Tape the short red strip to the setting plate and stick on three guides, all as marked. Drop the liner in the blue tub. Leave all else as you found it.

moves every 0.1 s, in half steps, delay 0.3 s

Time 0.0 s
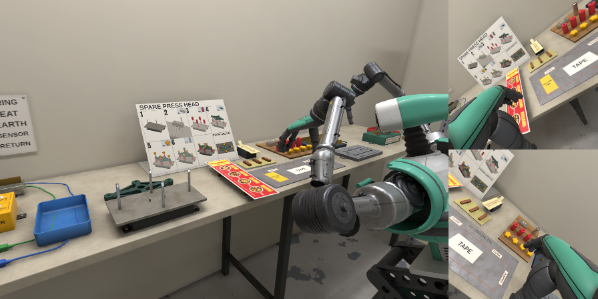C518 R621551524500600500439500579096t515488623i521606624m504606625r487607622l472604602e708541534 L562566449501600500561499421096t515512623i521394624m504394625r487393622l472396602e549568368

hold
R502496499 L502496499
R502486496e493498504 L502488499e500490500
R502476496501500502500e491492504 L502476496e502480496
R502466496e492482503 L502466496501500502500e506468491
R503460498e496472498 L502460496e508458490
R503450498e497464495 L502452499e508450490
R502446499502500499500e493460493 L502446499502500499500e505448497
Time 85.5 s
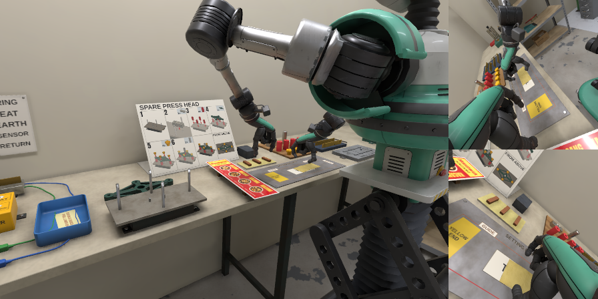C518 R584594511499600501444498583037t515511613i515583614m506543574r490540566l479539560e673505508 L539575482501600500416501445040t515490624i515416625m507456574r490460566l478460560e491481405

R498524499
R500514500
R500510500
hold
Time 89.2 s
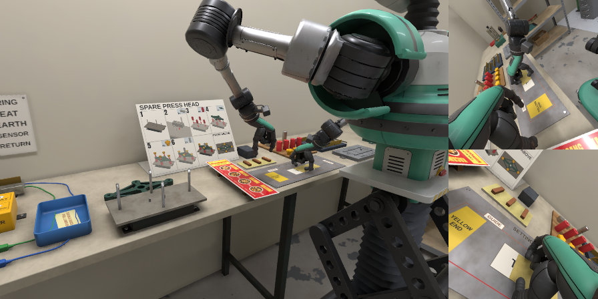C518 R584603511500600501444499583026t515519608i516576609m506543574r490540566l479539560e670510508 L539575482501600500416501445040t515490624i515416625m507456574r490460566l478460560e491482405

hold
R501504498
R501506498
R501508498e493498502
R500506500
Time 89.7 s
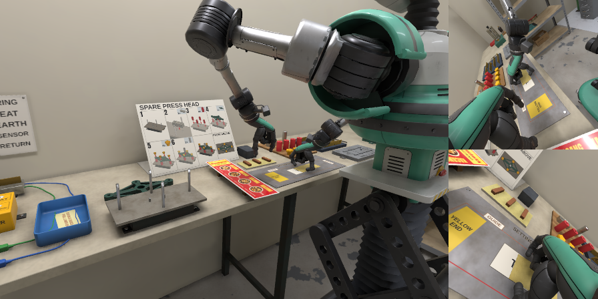C518 R584603511500600501444499583033t515514609i515580611m506543574r490540566l479539560e670510508 L539575482501600500416501445040t515490624i515416625m507456574r490460566l478460560e491482405

R500504500
R500504500
hold
Rt500499500
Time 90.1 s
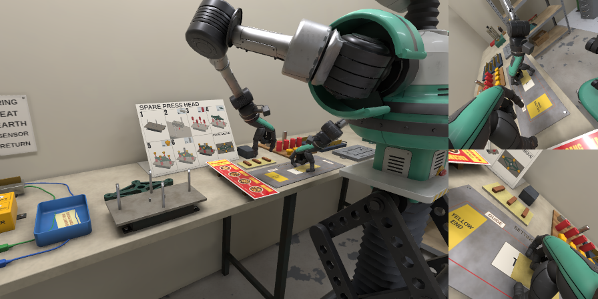C518 R584604511499600501444499583033t515514609i515580611m506543574r490540566l479539560e669510508 L539575482501600500416501445040t515490624i515416625m507456574r490460566l478460560e491481405

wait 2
Rt501505497i501496497
R501504498
Rt501505498i501496498
R500502497t501503499i500501500
R498502499i500498500m500500499l500501499
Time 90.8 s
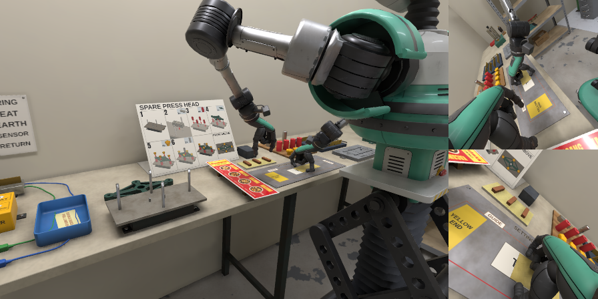C518 R584605511499600501444499583030t516515608i516578609m506543574r490540566l479539560e669510508 L539575482501600500416501445040t515490624i515416625m507456574r490460566l478460560e491482405

Rt500504499i500496499m500500497r500500497l500500497
Rl501500497
Rm500500497r500500497l501500497
Rm500500497r500500497l501501497
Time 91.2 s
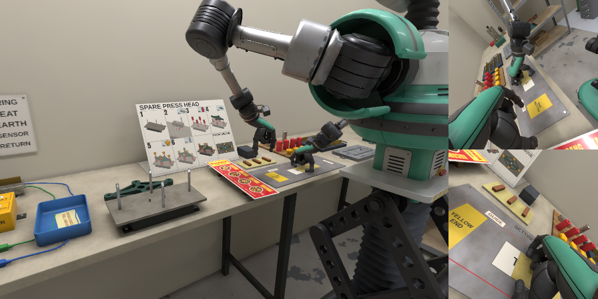C518 R584605511499600501444499583028t516518607i516579608m506543574r490540566l479539560e669511508 L539575482501600500416501445040t515490624i515416625m507456574r490460566l478460560e491482405

hold
Rm500500497r500500497l500500498
R500500500499500502500m500500497r500500497l500500498
R500498500496500505500
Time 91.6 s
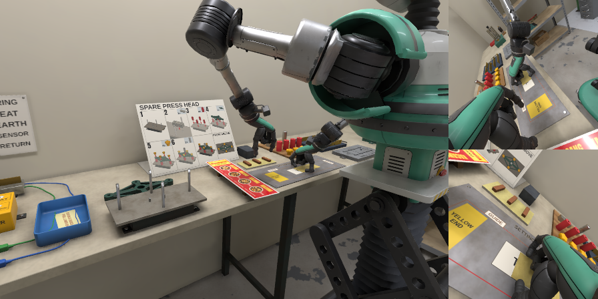C518 R584605511499600501444499583028t516518607i516579608m506544570r490540562l479539555e669511508 L539575482501600500416501445040t515490624i515416625m507456574r490460566l478460560e491482405

R500496500495500509500m500500497r500501498l500501499
R500496500494498510500
R500494500490498515500
R502492501486500520500
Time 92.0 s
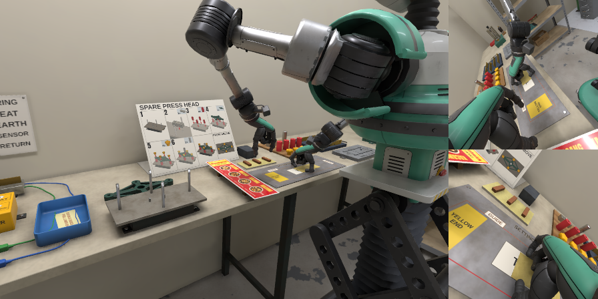C518 R584605511497600499444499583028t516518607i516579608m506544567r490540559l479540553e670511508 L539575482501600500416501445040t515490624i515416625m507456574r490460566l478460560e491482405

R503492503484500526500m500501500r499501499l500501499
R503492503483500527500
R503492503483500527500
R505490504481500526500
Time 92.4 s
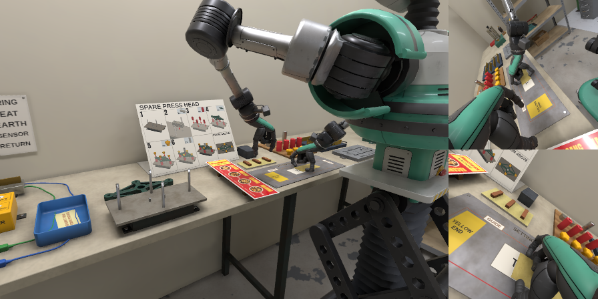C518 R584604511488599493444499583028t516518607i516579608m506544565r490541558l479540553e675510506 L539575482501600500416501445040t515490624i515416625m507456574r490460566l478460560e491482405

R504492501486500520500
hold
R500500500497500503500
hold
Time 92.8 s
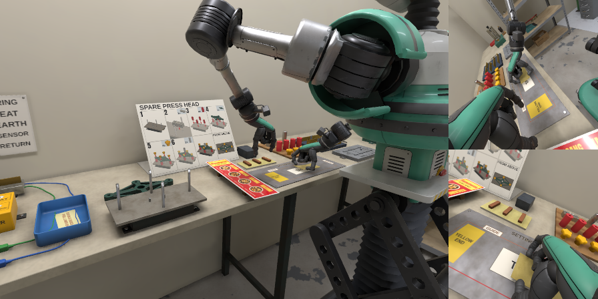C518 R584602511470593481444499583029t516518607i516579608m506545565r490542557l478541552e684511502 L539575482501600500416501445040t515490624i515416625m507456574r490460566l478460560e491482405

hold
R502496501495500509500
R503492503487500518500
R507490504484500526500
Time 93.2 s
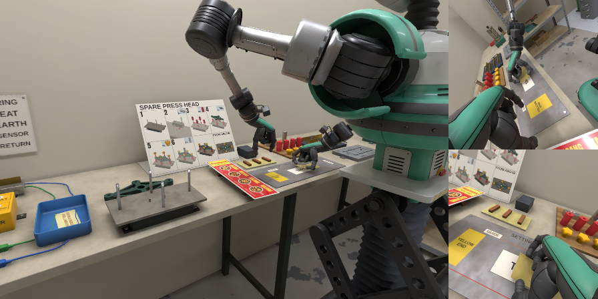C518 R584601511466591478444499583029t516518607i516579608m506545565r490542557l478541552e686511501 L539575482501600500416501445040t515490624i515416625m507456574r490460566l478460560e491482405

R507490504484500526500
R509490505484500523500
R507488504485500521500
R507490504487500518500
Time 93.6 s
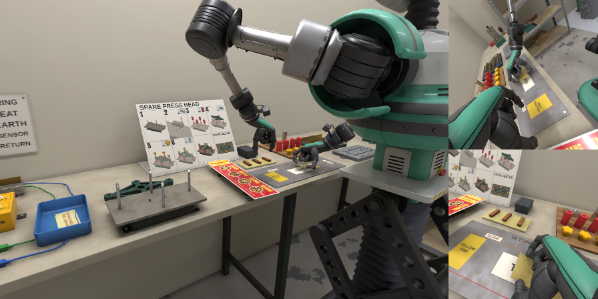C518 R584600511454584471444499583029t516518607i516579608m506545565r490542557l478541552e691513498 L539575482501600500416501445040t515490624i515416625m507456574r490460566l478460560e491482405

R506492502491500514500
R506494502494500508500r500501500
R504494501
hold
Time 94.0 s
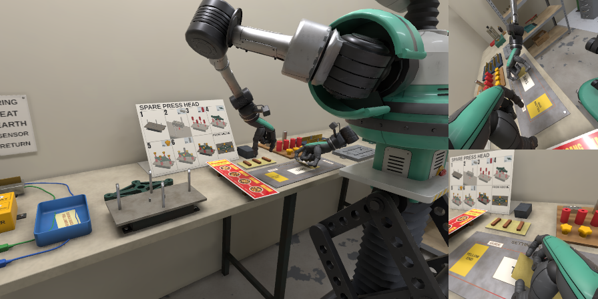C518 R585598512445575463444499583029t516518607i516579608m506545565r490542557l478541552e694515495 L539575482501600500416501445040t515490624i515416625m507456574r490460566l478460560e491482405

hold
hold
Rt500508498i501490498r500500501l501500501
Rt501514496i503484495
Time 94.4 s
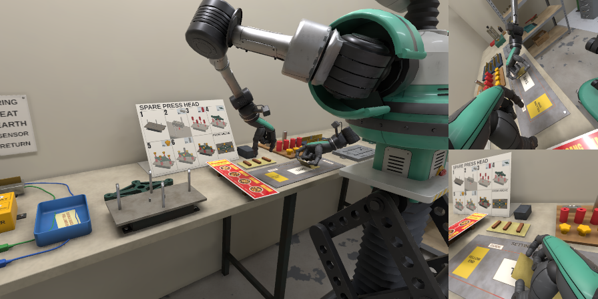C518 R586596512442572461444499583029t516518607i516579608m506545565r490542557l478541552e696516493 L539575482501600500416501445040t515490624i515416625m507456574r490460566l478460560e491482405

Rt501519495i503480493r500500499l501500500
Rt501519494m500500499l500500499
Ri503479492r500501498
Rm500500498l500500499
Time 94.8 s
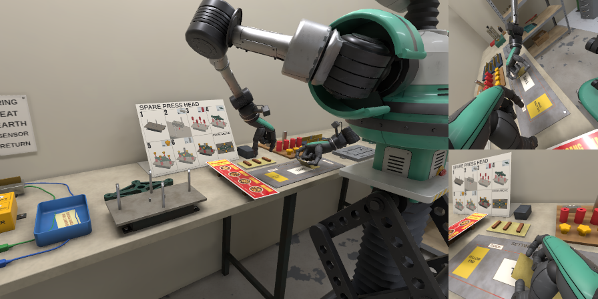C518 R586596512442572461444499583028t516518607i516579608m506545565r490542558l479541553e696516493 L539575482501600500416501445040t515490624i515416625m507456574r490460566l478460560e491482405

hold
Lt500501500i500499501m500501501
Lt500505500i502493501m499500511
Lt500513500i505487501m498486534
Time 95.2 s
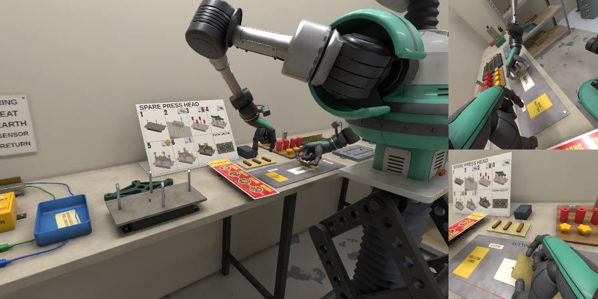C518 R586596512442572461444499583028t516519607i516579608m506545563r490543556l478541551e695516493 L539575482501600500416501445040t515490624i515416625m507456574r490460566l478460560e491482405

Lt500518499i506482499m499463547
Lt500517499i506488499m501442539
Li505492498m501455518
Li503497499m501470503
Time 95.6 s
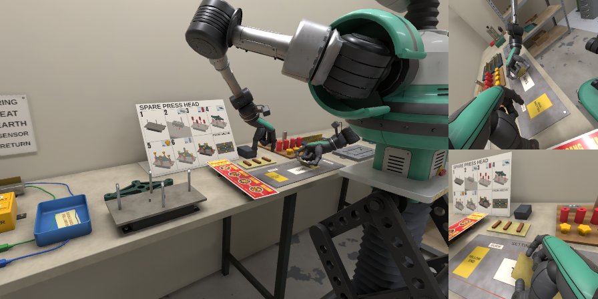C518 R586597512442572461444499583028t516519607i516579608m506545563r490543556l478541551e695516493 L539575482501600500416501445063t515502625i519402626m505445607r490460566l478460560e491482405

Lm500488499
hold
hold
hold
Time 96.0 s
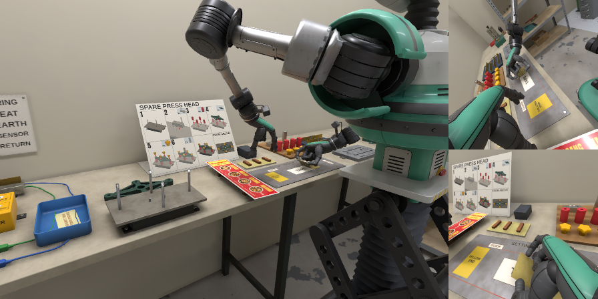C518 R586596512442572461444499583028t516519607i516579608m506545563r490543556l478541551e695516493 L539575482501600500416501445096t515512623i524397625m506398626r490460566l478460560e491482405

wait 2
L494498498
L481492495500496503500
L462486489502494504500
L446480483500490506500e494478466
L430474475500488506500e493472452
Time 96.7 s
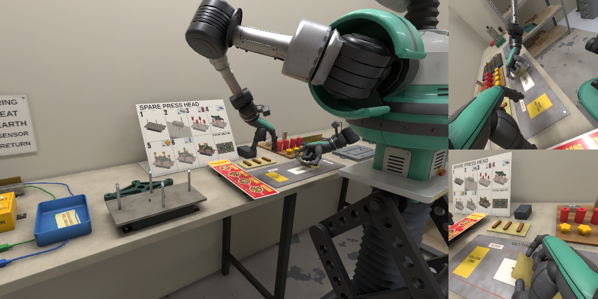C518 R586597512442572461444499583028t516519607i516579608m506545563r490543556l478541551e695516493 L539575482501600500416501445096t515512623i524397625m506394625r490460566l478460560e491482405

L422464469502484504500e493468440
L416460461503482503500e492474425
L414456454503480503500e494478417
L416454448506480500500e497482407
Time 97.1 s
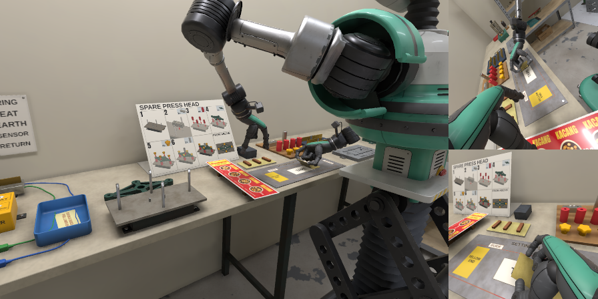C518 R586596512442572461444499583028t516519607i516579608m506545563r490543556l478541551e695516493 L527570479497600501421498439096t515512623i524397625m506394625r490460566l478460560e489476395

L427454444508478496500e501490402
L441454443509478492500e504504399
L458456444512480486500e507518399
L479460451514484480500e508534403
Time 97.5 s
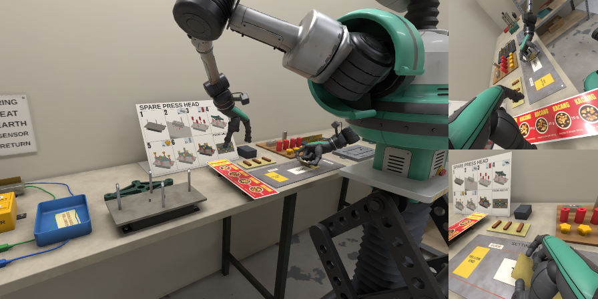C518 R586596512442572461444499583028t516519607i516579608m506545563r490543556l478541551e695516493 L509562470496600505430501428096t515512623i524397625m506394625r490460566l478460560e489473376

L499464460516488477500e510546410
L520466470519494474500e510560422
L538466482523498472500e510570438
L556464495524504471500
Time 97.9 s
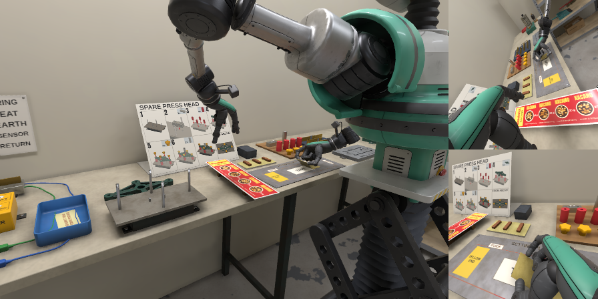C518 R586596512442572461444499583028t516519607i516579608m506545563r490543556l478541551e695516493 L502553460506599514441515420096t515512623i524397625m506394625r490460566l478460560e490479356

L570462504526510469500
L579458511527516471500
L587454515527518473500e504590495
L591452516526522475500e501580508
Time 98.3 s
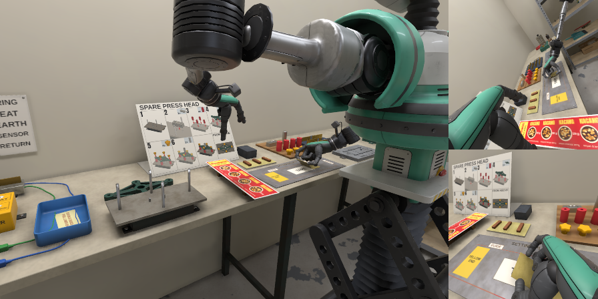C518 R586596512442572461444499583028t516519607i516579608m506545563r490543556l478541551e695516493 L511546457524592529447538424096t515512623i524397625m506394625r490460566l478460560e492494345

L589450515524524478500e498566524
L586452512521524481500e497562531
L577454507520522485500e499552533
L568458502517522489500e498542530
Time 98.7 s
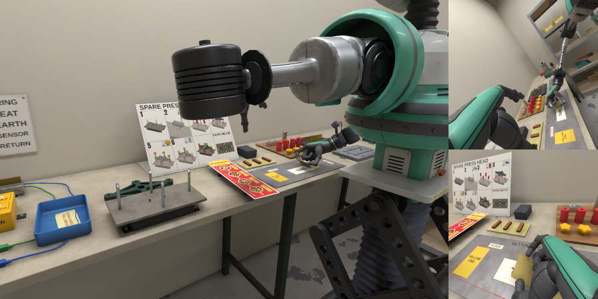C518 R586596512442572461444499583028t516519607i516579608m506545563r490543556l478541551e695516493 L527537460542581540447558438096t515512623i524397625m506394625r490460566l478460560e492507345

L557466501513518490500e498532527
L543474499511514493500e498522522
L527484499507508495500e498514514
L514490499504504498500e499508507
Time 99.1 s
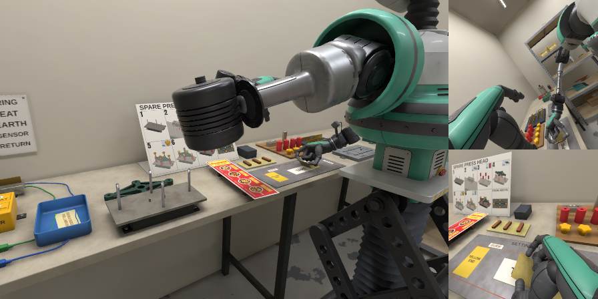C518 R586597512442572461444499583028t516519607i516579608m506545563r490543556l478541551e695516493 L543528462557570543446571456096t515512623i524397625m506394625r490460566l478460560e492518351

R500498500 L506496500501502498500e500502503
hold
L498500499
hold
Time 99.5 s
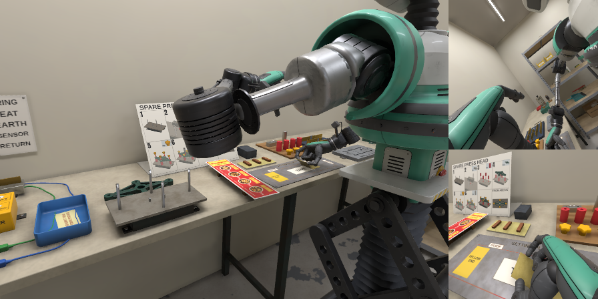C518 R586597512442572461444499583028t516519607i516579608m506545563r490543556l478541551e695516493 L550524462562566542445575463096t515512623i524397625m506394625r490460566l478460560e491521355

L500506506t500493501i500502500m500503500
L511534525t500488501i500508500m500508500
L523566548t500485501i500510500m500512500
L532586561t500487500m500512500
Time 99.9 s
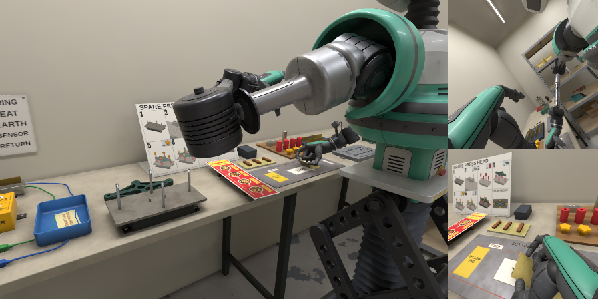C518 R586596512442572461444499583028t516519607i516579608m506545563r490543556l478541551e695516493 L550524462563566542445576464096t515512623i524397625m506394625r490460566l478460560e491521355

L533590564t500488500i500508499m500512500
L533590564t500486500i500511500m500512500e522560560
L531590563t500485500i500512500m500512500e525554560
L531590563t500487500i500512500m500512500e531550560
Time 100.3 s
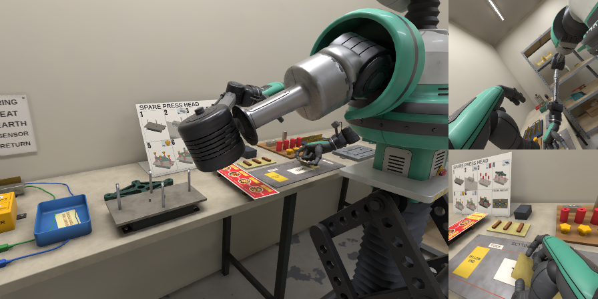C518 R586596512442572461444499583028t516519607i516579608m506545563r490543556l478541551e695516493 L554535470563565542446576464076t515497624i524407626m506405625r490460566l478460560e493531363

L531588563t500490500i500512500m501512500
L531588563t500492500i500512500m501512500
L532588561t500493500i500512500m500512500
L533584557t500498499i500502499m500502499r500500499
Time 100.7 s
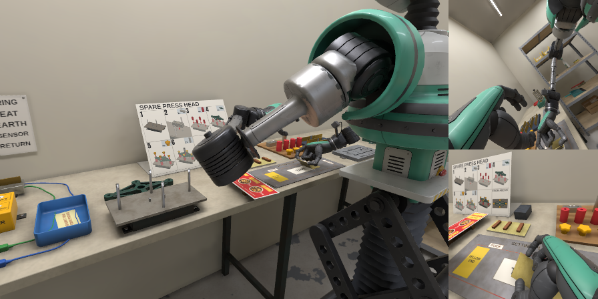C518 R586596512442572461444499583028t516519608i516579608m506545563r490543556l478541551e695516493 L561555484563565542446576464043t515479624i524422625m506422625r490460566l478460560e501546379

L537578552t500501500i500502500m500502500r499500500e543530554
L541566545t500501500i500501500m500501500
L542554537t500495500i500505500m500505500r500500499l501500499
L545548533t500499500i500502500m500502500r500499500l501501500
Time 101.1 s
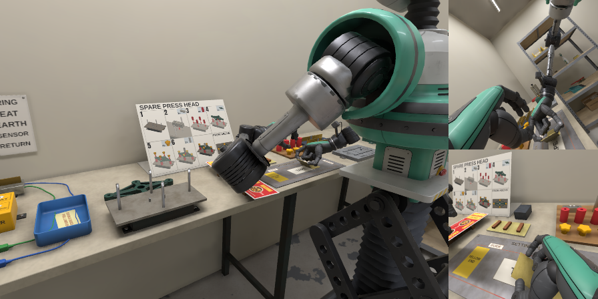C518 R586596512442572461444499583028t516519608i516579608m506545563r490543556l478541551e695516493 L567573496563565542446576464025t515473624i524433625m506432625r490460566l478460560e511554390

L545546527t500498500i500501500m500501500
L530530517t500495498i500503499m500503499r500500499l500500499
Lt500499500i500501500m500501500r500500501l500499500
Lt500495499i500502499m500503499r500500499l500500499
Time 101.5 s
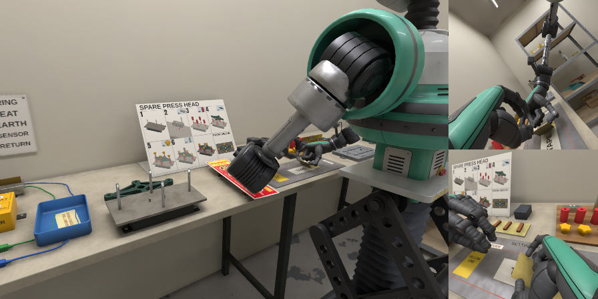C518 R586596512442572461444499583028t516519607i516579608m506545563r490543556l478541551e695516493 L575583503563565542446576464020t515471624i524436625m506435625r490460565l479461559e517557397

L498498499t500493499i499503500m500503499r500500497l500500497
Lt500502501i500499501m500499501r500500501l500500501
L505508507i500498501r500500501
L509522518499498502500m500497501l500500502
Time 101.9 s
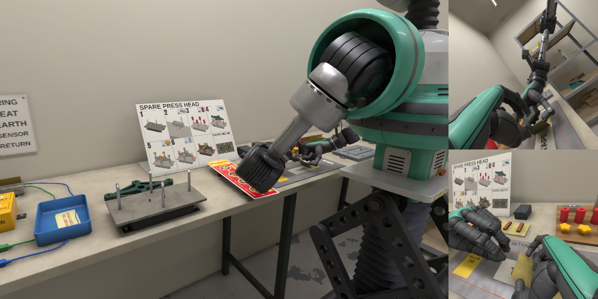C518 R586596512442572461444499583028t516519608i516579608m506545563r490543556l478541551e695516493 L579587505563565542446576464016t515468624i524437625m506437625r490460565l479461559e521559399

L513530522
L516526518
L517522514
L517518511
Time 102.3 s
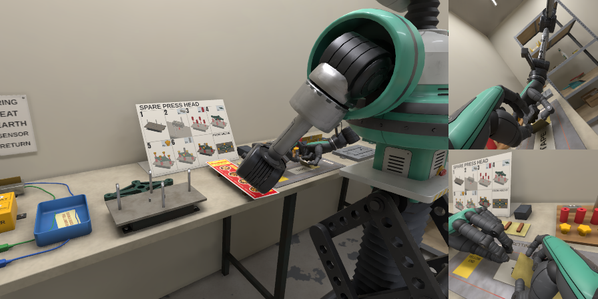C518 R586596512442572461444499583028t516519607i516579608m506545563r490543556l478541551e695516493 L580590508562566542445575463019t515470624i523436626m506436625r490460566l478461560e524559402

L514514509
hold
hold
hold
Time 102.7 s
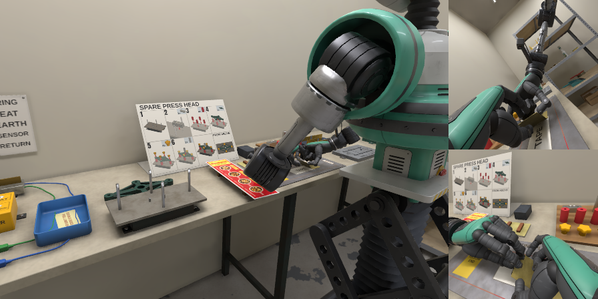C518 R586596512442572461444499583028t516519607i516579608m506545563r490543556l478541551e695516493 L583594510562566542445575463020t515471625i523436626m506436625r490460566l478461559e527560405

hold
hold
Lt500494500i500505500m500505500
hold
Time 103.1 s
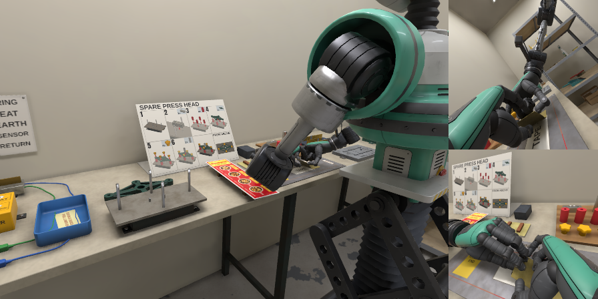C518 R586596512442572461444499583028t516519608i516579608m506545563r490543556l478541551e695516493 L583595511562566542445575463020t515471625i523436626m506436625r490460566l478461559e528560405

Lt500494500i500506500m500505500
Lt500494500i500506500m500505500
Lt500495500i500506500m500505500
Lt500495500i500506500m500505500
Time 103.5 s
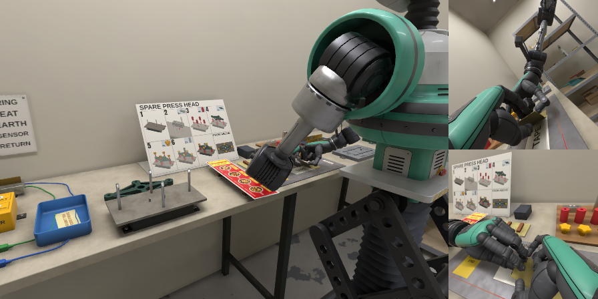C518 R586596512442572461444499583028t516519608i516579608m506545563r490543556l478541551e695516493 L583595511562566542445575463011t515466625i524440626m506440625r490460566l478461559e528560405

Lt500495500i500506500m500505500
Lt500494498i499504499m500503499
Lt502482492i498510495m499508495r500500498l501500498
Lt503471485i496515492m499513492r500500497
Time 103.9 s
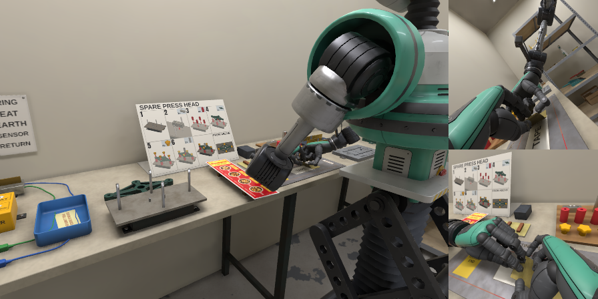C518 R586596512442572461444499583028t516519608i516579608m506545563r490543556l478541551e695516493 L583595511562566542445575463001t515461625i524445626m506445625r490460566l478461559e528560405

Lt504468483i496517491m498515491l501499497
Lt504470484i495517492r500500497
Lr500500497l501500498
Ll500500498
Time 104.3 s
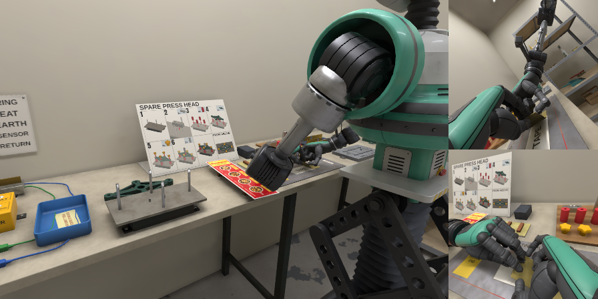C518 R585597512442572461444499583028t516519608i516579608m506545563r490543556l478541551e695516493 L583595511562566542445575463000t516458624i524447625m508447625r490460564l479461558e528560406

Lt503471485r500500497l500500498
Ll500500498
hold
L498498496r500499497l500499498
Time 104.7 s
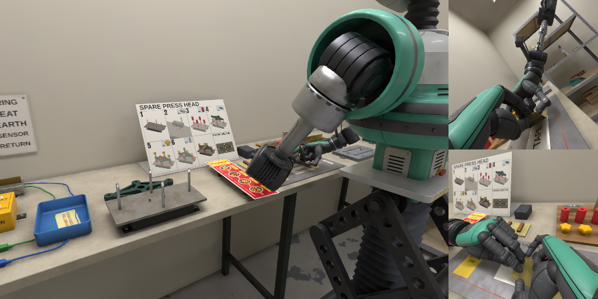C518 R585597512442572461444499583028t516519608i516579608m506545563r490543556l478541551e695516493 L583595511562566543446575463000t517457623i526448625m509447624r490460561l479460555e528560406

R500496500 L497496495
L495496493
L495496493500500500500r500499499l500499498
L497496495
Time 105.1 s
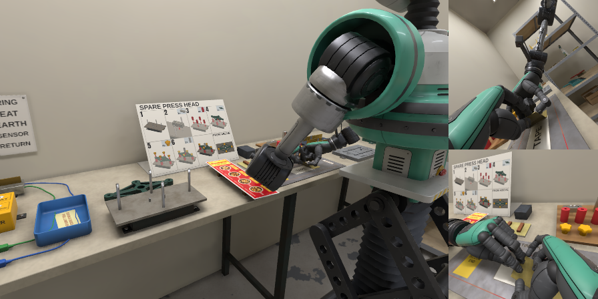C518 R585596512442572461444499583028t516519608i516579608m506545563r490543556l478541551e695516494 L583595511562566543446575463000t517457624i526448625m509447624r490460558l478459553e528560405

Rt499519492 L497496495
Lt503471485r499498499
hold
R502500504
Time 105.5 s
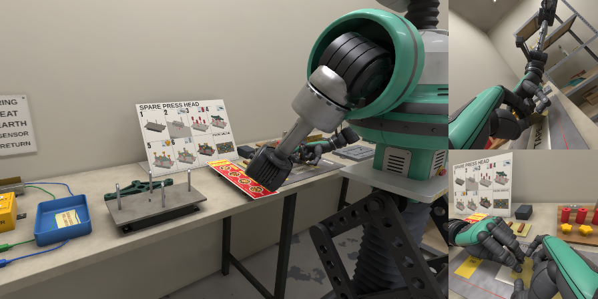C518 R585596511442572461444499583028t518518608i516578608m506545563r490543556l478541551e695516494 L583594510562566543446575462000t517458624i526448625m509447624r490459556l478458551e527560405

hold
hold
L498498499500500500500t502484494i496508497m497508496
L500500500t501500500i500501500m500501500
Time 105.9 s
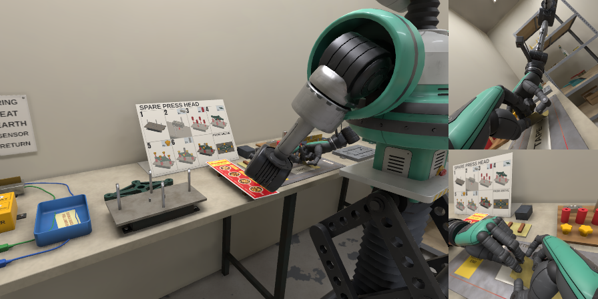C518 R585596511442572461444499583028t518518608i516578608m506545563r490543556l478541551e695516494 L583594510562566543446575462000t517458624i526448625m509447624r490457556l478458550e527560405

Lt500501500i500499500m500499500
Rt502519493i503482493 L503500497500500500500t501501500i501499500m501498500
Rt504513497i501493500 Lt501501500i500498500m501497500
Rt501489505i498509507m500500502r500499502l500500501 Lt501502500i500497500m501497500
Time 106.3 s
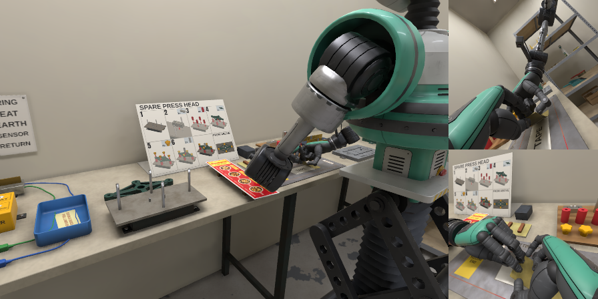C518 R585596511442572461444499583013t515526605i518564603m506545563r490543556l478541551e695516493 L582594511561566543446575462000t515459624i527446626m508447624r490457556l478458550e527560405

Rt500490506i499503508m500499512r500497510l501498508 Lt500510500i500490500m501490500r500502504l500501503
Rt499491505i499501505 L502498501t499512500i499486500m499488501r500501504
R500500500i500497501 L500500500t499512500i499486500m497490501r500502507l501502506
Rt501503501i501495500 Lt499508500i498490501r500500504l501501503
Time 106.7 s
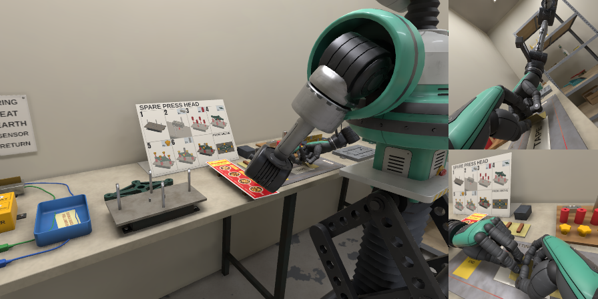C518 R585596512442572462444499583001t518536603i519560605m506544564r490542557l478541552e695516494 L583594510562566543446575462000t516461624i526447625m509445624r490457556l478458550e527560404

Rt501505500i501495500 Lt499505500i498496501m497496502r500500504l501502504
Ri501495500 Li499503501m497499501r500500502l501501503
Rt500504500i500495500 Lt499501500r500500502
Rt500503500i500495500 L500498500t499498500i500504500m499501500r500500502
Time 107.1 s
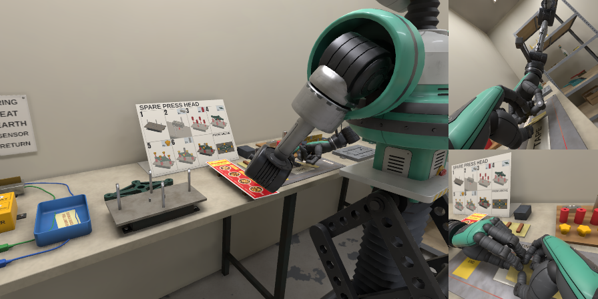C518 R586596512442572461444499583005t517531607i518559608m506543574r490540566l479539559e695516494 L583594510562566543446575462025t515473624i525433625m507434625r490459562l478460556e527560404

Ri500496499 Lt500495500m499502500l500500501
Rt500503499 Li500502499m501503499r500501501
Rt500504499 Li500502499
Rt500505499 Lt500498500m501503499r500501501
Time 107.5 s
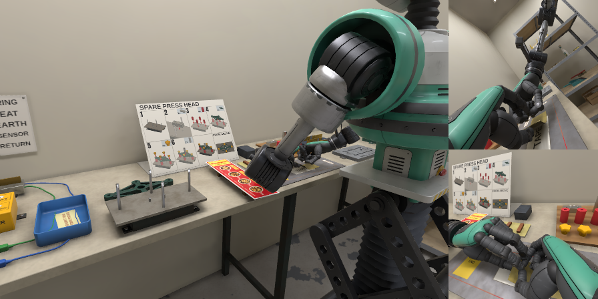C518 R585596512442572461444499583000t517536607i519554609m506543575r490540566l479539559e695516494 L583594510562566543446575462026t515475624i524435626m504433626r490459565l479461559e527560404

Rt500505500 Lm500504500
Rt500503499 L488488493500502500500m500504500
Rt501502498i501497498m500500498r500500498l500500499 L470472480m501504499
Ri501496498m500500497r500500497l500500498 L457464474497496500500m501502499
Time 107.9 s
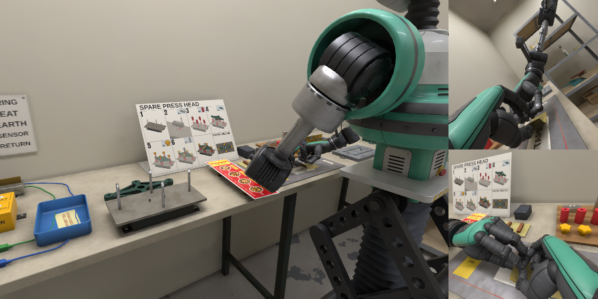C518 R585596512442572461444499583000t517539607i519552608m506543574r490540566l479539559e695516494 L583594510562566543446575462020t515470624i524437625m505435625r490460566l479461559e527560404

Rm500500497l500500497 L458468472492488504500m501499500
Rm500500497r500500497 L464478475484478507500
Rm500500497l500501498 L468484476479472509500i500499500
Rr500501498 L471488478477470509500e429454467
